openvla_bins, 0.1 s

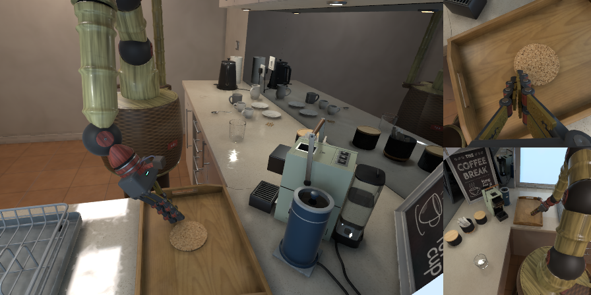R -128 186 668, 52 75 41, -11 54 -84, 0. Camera 520, 5 -88 -47

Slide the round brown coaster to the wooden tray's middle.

130 129 126 128 128 128 0
